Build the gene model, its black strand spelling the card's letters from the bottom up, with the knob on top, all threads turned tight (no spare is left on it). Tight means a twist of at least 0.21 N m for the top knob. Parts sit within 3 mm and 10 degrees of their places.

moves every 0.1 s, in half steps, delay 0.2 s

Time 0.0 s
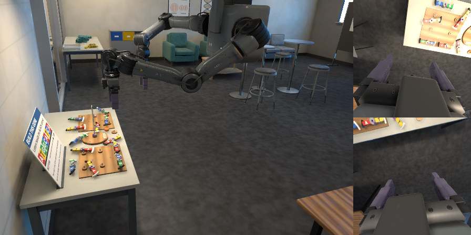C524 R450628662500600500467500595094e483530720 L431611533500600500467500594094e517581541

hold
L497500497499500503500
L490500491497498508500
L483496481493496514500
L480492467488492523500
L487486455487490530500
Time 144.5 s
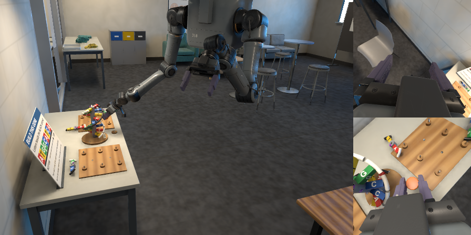C524 R381688670436574521532500595031e489602681 L518571473466565433411500546094e587597553

R499466498e497460497 L500466500e505460502
R500476500e493464494 L500478500e510466502
L500492500e508484503
hold
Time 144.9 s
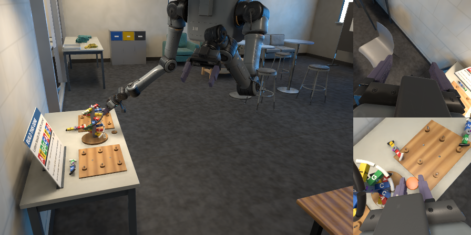C524 R381680670436574521532500595031e488591680 L518563473466565433411500545094e589587554

hold
hold
hold
R498500496
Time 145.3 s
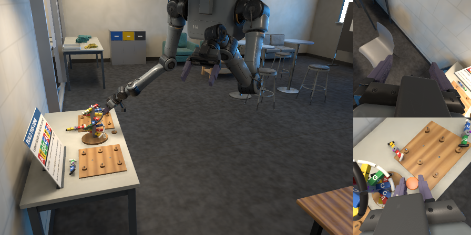C524 R381680670436574521532500595031e488591680 L518563473466565433411500545094e589586554

R495494474499496498500
R486478428498490496500
R474454368499480494500
R469426311499470492500
R453382257495460493500e453494440
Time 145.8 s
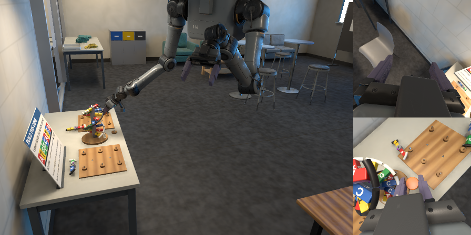C524 R379678663436575518528501596031e487591678 L518563473466565433411500545094e589586554

R432336244495458493500e429486437
R479486487498502501500 L491494495 B500500500
hold
R480486489499504503500
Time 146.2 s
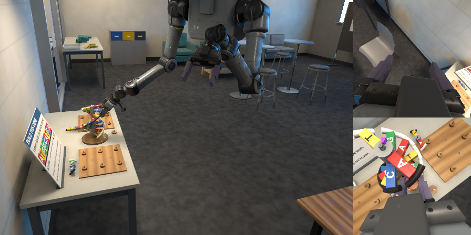C524 R383674645440579512515497599031e486591674 L519564473466566433411500546094e589586554

hold
R477484488
hold
hold
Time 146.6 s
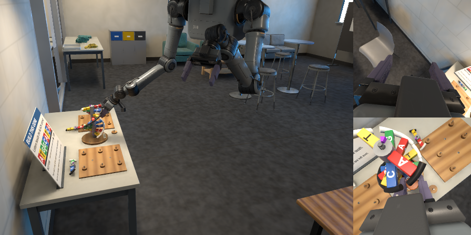C524 R383674646440579513516496599031e487591674 L519563473466566433411500546094e589586554

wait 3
R481486491
R483486492
R487488495
R490488496
R492490497
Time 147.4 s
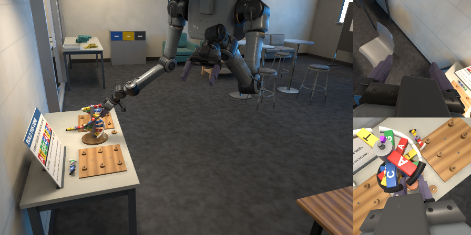C524 R383674646440579513516496599031e487591675 L518563473466566433411500546094e589586554

R496492500
R501494502
R507496506 L497500499
R517498508
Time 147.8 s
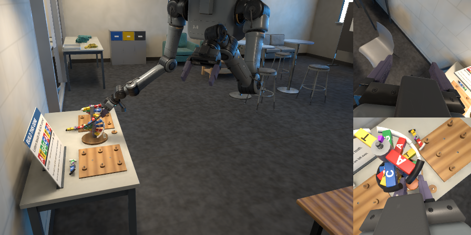C524 R384674646440579513516496599031e488592675 L518563473466565433411500546094e589586554

R527500512
R542502517
R551502517
R548502516
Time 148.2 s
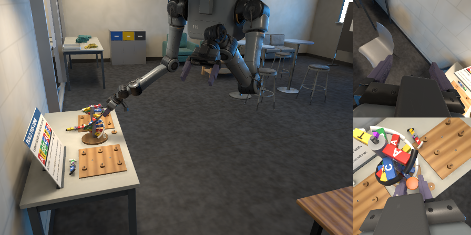C524 R390674649439579512517497599031e494592679 L518563473465565433411500546094e589586554

R541500515
R524500509
hold
hold
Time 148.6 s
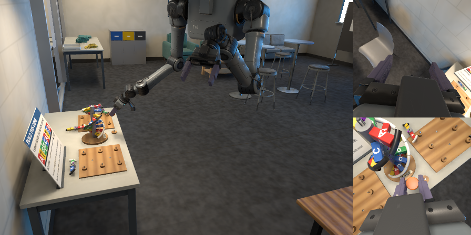C524 R399674652439579513517497599031e502591683 L518563473465565433411500546094e589586554

hold
hold
hold
R500504500 L500504500
R500516500e498518505 L500518500e499518498
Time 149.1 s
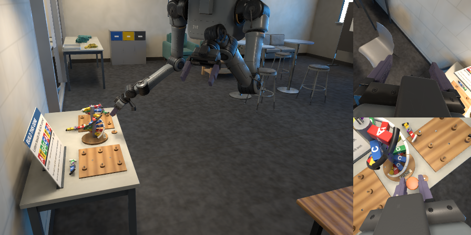C524 R398674652439579513517497599031e502591683 L518563473465565433411500546094e589586554

R500534500e500536504 L500534500e497536499
R501546502e500544500 L500546500e502544499
R500550500e498542496 L500548500e507542501
R500546500e499540498 L500546500e505540502
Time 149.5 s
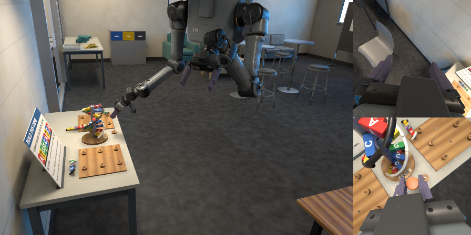C524 R398681652439579513517497599031e501598683 L518570473465565433411500546094e590593554

R500538500e501540502 L500540500e500540500
R500524500e505538507 L500526500e488538498
R500510500
L500500500
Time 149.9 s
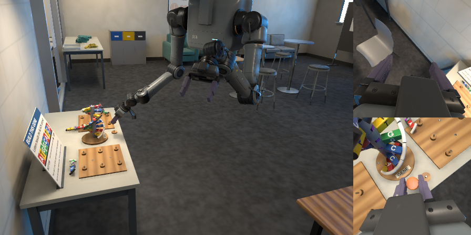C524 R398690652439578513517497599031e501607683 L518579473465565433411500546094e589602554

hold
hold
hold
R506508489
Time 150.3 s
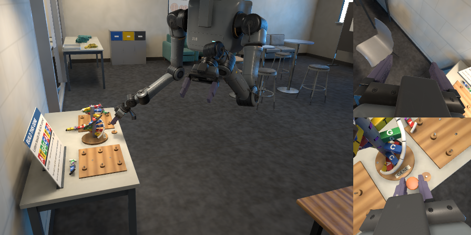C524 R398690652439579513517497599031e502607683 L518579473465565433411500546094e589602554

R515518474499498503500
R527534451499498507500
R539548438499500509500
R538558436499500507500
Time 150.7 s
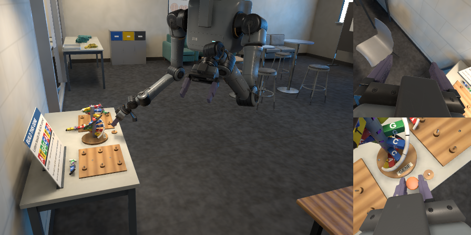C524 R402694646437577511516498599031e502608679 L518579473465565433411500546094e589602554

R530558448498498505500
R516546471
R507534491
R500518500
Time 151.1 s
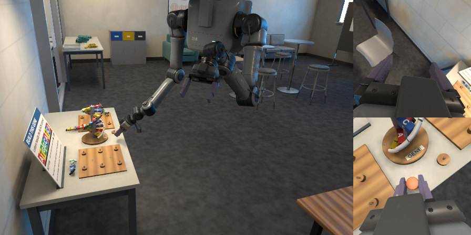C524 R408706635434574510515500599031e500609668 L518579473466565433411500546094e589602554

hold
hold
hold
hold
hold
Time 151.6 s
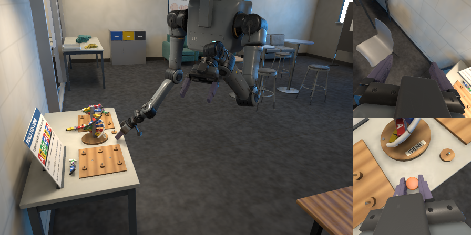C524 R408708635434575510515500599031e499609666 L518579473465565433411500546094e589602554

R501502502
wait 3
R497508499499502503500
R499518498
R499518498
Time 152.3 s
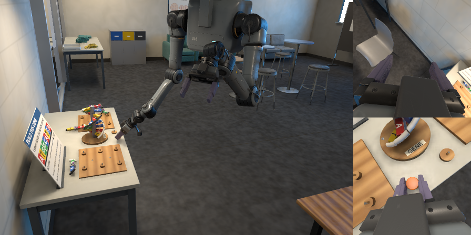C524 R408709636434574510515500599031e498609666 L518579473465565433411500546094e589602554

R500514500
R501510502
R500506500
hold
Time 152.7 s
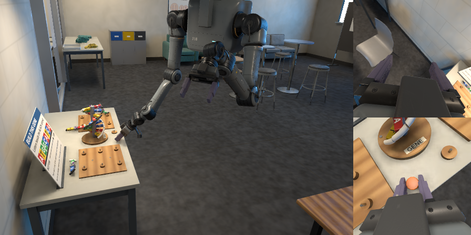C524 R408712636433574511516500599031e496608663 L518579473465565433411500546094e589602554

hold
hold
R500500500500500500515
hold
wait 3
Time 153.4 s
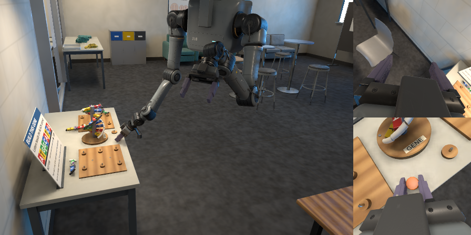C524 R408713635433574511516500599031e495608663 L518579473465565433411500546094e589602554

hold
R508492499
R520478496
R523454499502494495500
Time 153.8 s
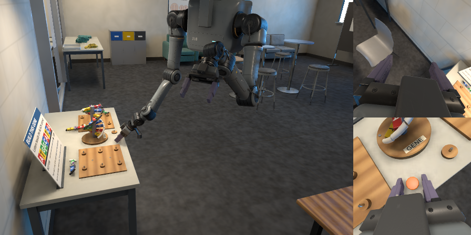C524 R408712635433574511516500599046e497608663 L518579473465565433411500546094e589602554

R518422501506488489500
R501398508509482485484e536494578
R477386512509476481500e507490582
R455382517509472476500
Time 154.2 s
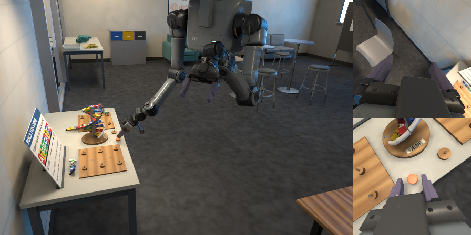C524 R412699635437577509510497599046e506608676 L518579473465565433411500546094e589602554

R441382521509468476500
R438384522507464475500
R435386526508462473500
R431388527508458473500
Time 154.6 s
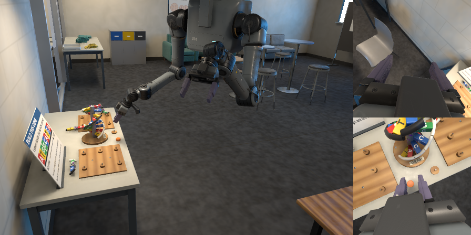C524 R404677638448585503490491599030e503606687 L518579473465565433411500546094e589602554

R425394528503454472500
R427414529502454473500
R433448522500454474500
R445482515500462478500
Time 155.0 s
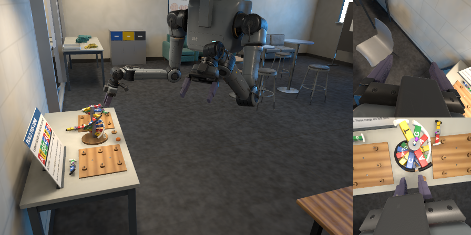C524 R387650645469595492453492588030e489608662 L518579473465565433411500546094e589602554

R467512503499478487500
R488524498
R501518497
R499504498
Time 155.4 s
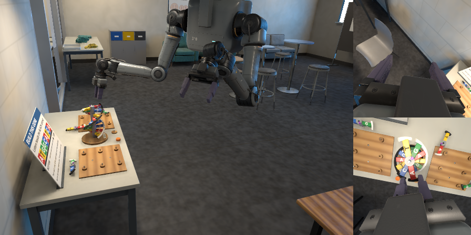C524 R378648647485598486434500575030e474603656 L518579473465565433411500546094e589602554

hold
hold
R497508497498500496500
R494518496498500494500
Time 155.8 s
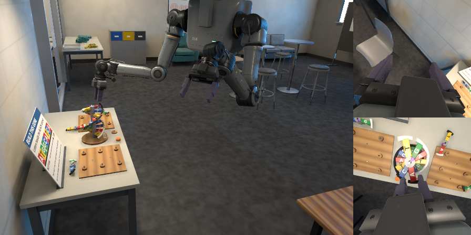C524 R378649647484598486434500575030e474603656 L518579473465565433411500546094e589602554

R491528495
R493536494
R496534495
R497528497
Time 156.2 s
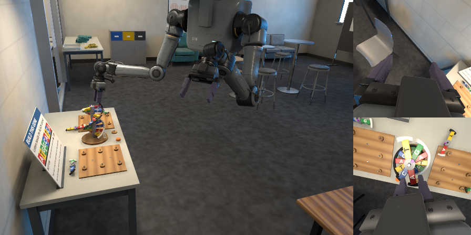C524 R376654646487598485434502575030e472603658 L518579473465565433411500546094e589602554

R498522496
R499514498
hold
hold
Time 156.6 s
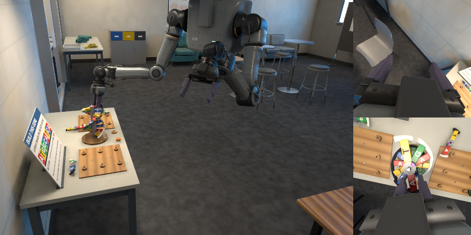C524 R376659645487598485434502575030e472603659 L518579473465565433411500546094e589602554

R500500500500500500470
hold
hold
hold
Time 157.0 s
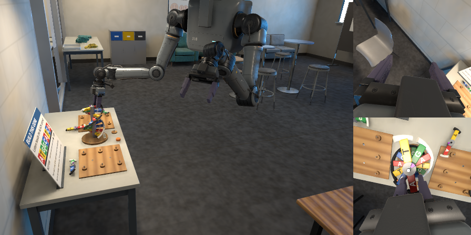C524 R376660645487598485434502575030e472603659 L518579473465565433411500546094e589602554

hold
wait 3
R498500501501496502500
R498500501502492504500
R499500503500490504500
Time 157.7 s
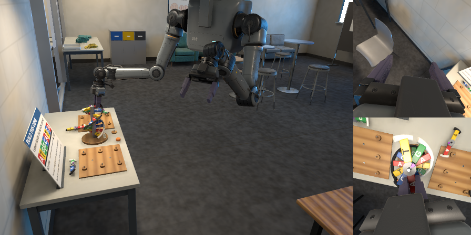C524 R375660645487598485433502574017e471603660 L518579473465565433411500546094e589602554

R497502503500488504500
R496502502501486502500
R496502502500484500500
R496502502500484500500
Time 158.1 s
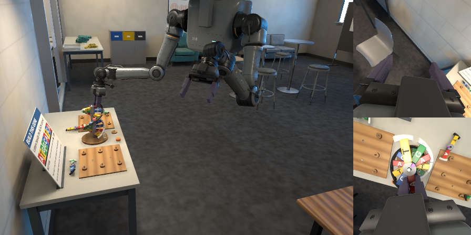C524 R375660646485598484426500568017e471603660 L518579473465565433411500546094e589602554

R497504503500484500500
R496504502502488499500
R498504501502490499500
R498504501500492500500
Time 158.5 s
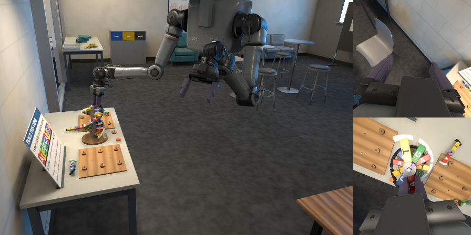C524 R374660646488598483419500559017e469602660 L518579473465565433411500546094e589602554

hold
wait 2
R500502500
R498500501503496501500
R496498502503486501500
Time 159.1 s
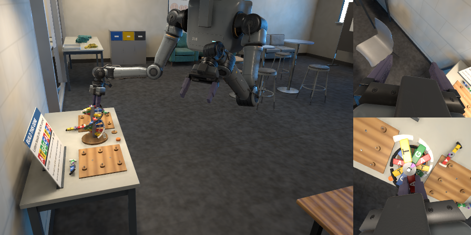C524 R374660647488598482417500555017e468601660 L518579473465565433411500546094e589602554

R494498502500476500500
R493500503498472501500
R493500503500472500500
R492500501500472500500
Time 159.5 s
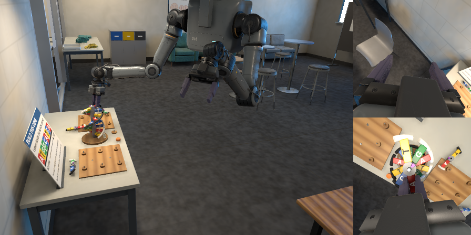C524 R373660647491598481409500542017e465600660 L518579473465565433411500546094e589602554

R492500501500472500500
R492500501500472500500
R492500501500472500500
R492500501500472500500
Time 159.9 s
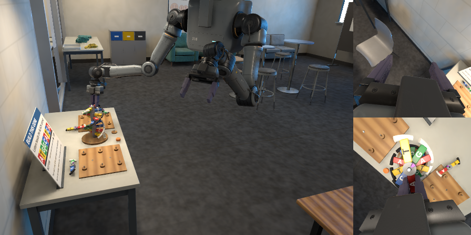C524 R372660648495598480403500524017e460598661 L518579473465565433411500546094e589602554

R492500501501472502500e480488504
R491500499501472502500
R491500499500472500500
R491500499500472500500
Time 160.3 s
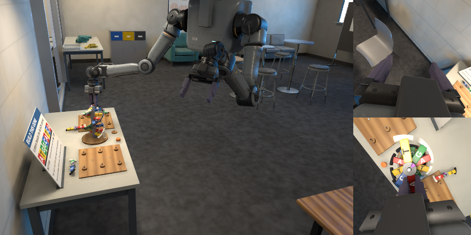C524 R370660648500598479400500502017e455595663 L518579473465565433411500546094e589602554

R491500499498474501500
R496500500498484501500
hold
hold
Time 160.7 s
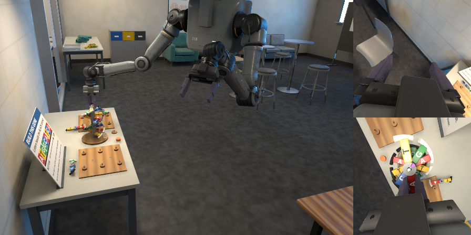C524 R368660648504598479402500482017e449591665 L518579473465565433411500546094e589602554

hold
hold
R497498499500494500500
R495498498500486500500
R493498499500480500500
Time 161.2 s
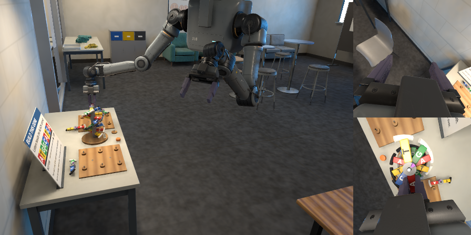C524 R368660648504598479402500480017e448590665 L518579473465565433411500546094e589602554

R493498499500478500500
R493498499501476502500
R492498497501476502500
R494500496500478500500
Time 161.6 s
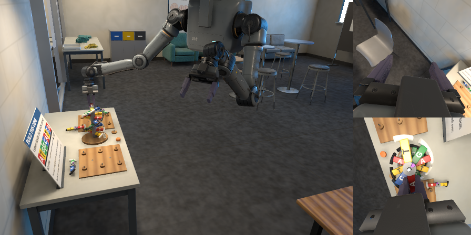C524 R367660647507598480405500468017e445587667 L518579473465565433411500546094e589602554

R494500496498480501500
R495500498498484501500
R495500498500486500500
R497500499500488500500
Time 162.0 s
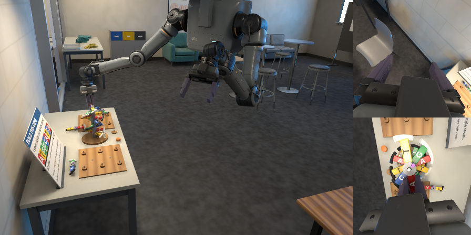C524 R366660647510598482413500451017e440582668 L518579473465565433411500546094e589602554

hold
hold
R500500500500502500500
R503500501500512500500
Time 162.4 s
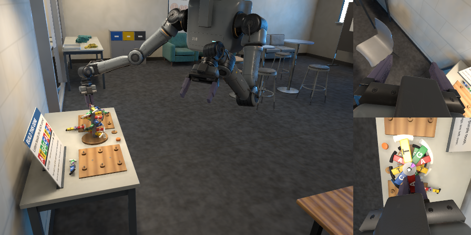C524 R365660647511598482416500446017e439581668 L518579473466565433411500546094e589602554

R503500503500522500500
R505500502500528500500
R508500503500530500500
R508500503500532500500
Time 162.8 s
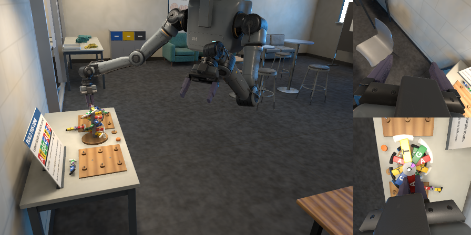C524 R366660647510598481412500453017e441583668 L518579473465565433411500546094e589602554

R508502503500534500500
R508502503500534500500
R508500503500534500500
R510500502502534499500
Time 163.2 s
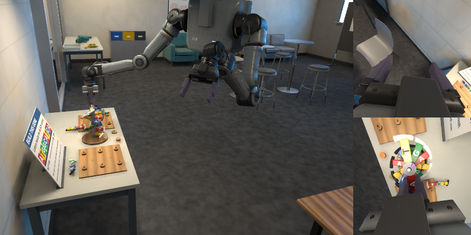C524 R368660648504598479402500479017e449590666 L518579473465565433411500546094e589602554

R509500501502534499500
R509500501500532500500
R508500499500532500500
R508500499500532500500
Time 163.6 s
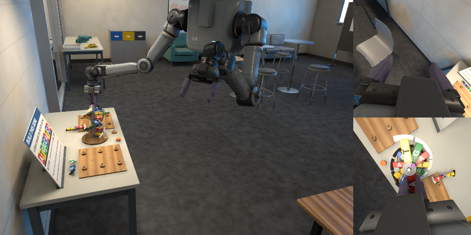C524 R370660648500598479400500502017e454594664 L518579473465565433411500546094e589602554

R508500499500534500500
R508500499500534500500
R508500499500534500500
R507500497500532500500
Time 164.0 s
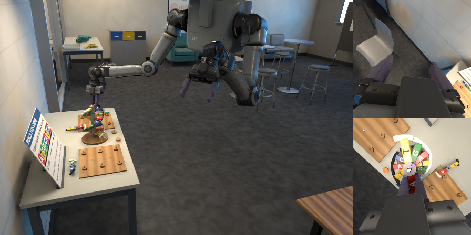C524 R372660647493598480405500530017e462599661 L518579473466565433411500546094e589602554

R507500497500532500500
R507500497500534500500
R508500494500534500500
R507500495502532499500
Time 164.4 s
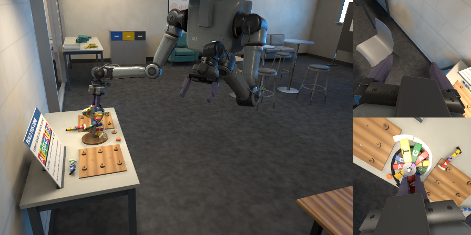C524 R374660647488598482415500553017e468602660 L518579473466565433411500546094e589602554

R507500495501532497500
R507500495500532500500
R505500496500520500500
hold
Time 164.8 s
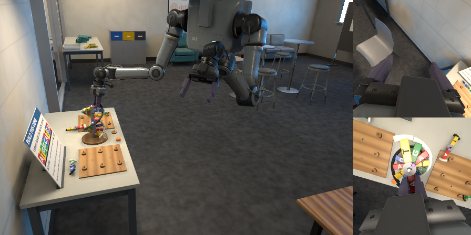C524 R375660645485598486431500573017e473603660 L518579473465565433411500546094e589602554

hold
hold
R498500501500496500500
R499500503500492500500
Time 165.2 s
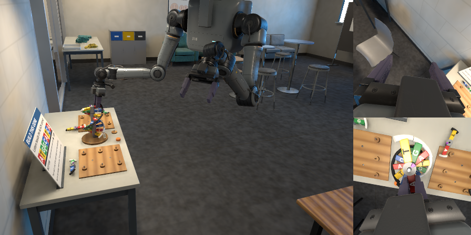C524 R376660645484598487436500577017e473604660 L518579473465565433411500546094e589602554

R499494503500490500500
R497488503500490500500
R495490504500482500500
R493496505500472500500
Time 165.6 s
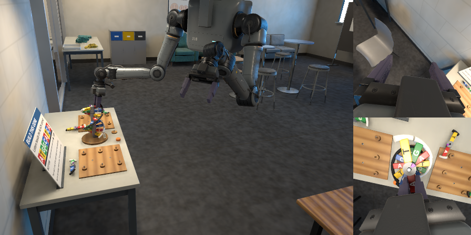C524 R375659645485598486431500573017e472603660 L518579473465565433411500546094e589602554

R492498506500466500500
R490498507500464500500
R492498506500464500500
R492500506500464500500
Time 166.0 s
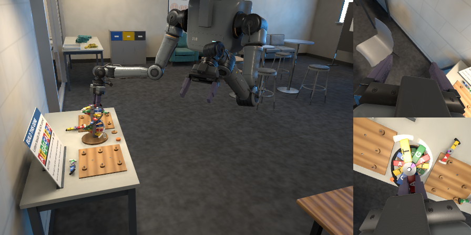C524 R374658646488598483419500559017e469602659 L518579473465565433411500546094e589602554

R489500505500462500500
R489500505500462500500
R488498503500464500500
R490498502501464502500
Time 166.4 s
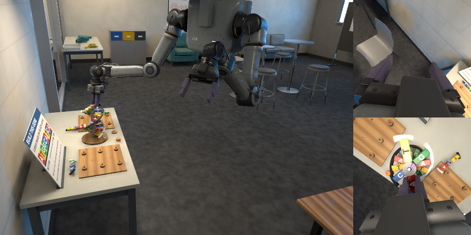C524 R372658647493598480406500533017e462599660 L518579473465565433411500546094e589602554

R490498502501462502500
R489500500500462500500
R487500501500464500500
R489500500500466500500
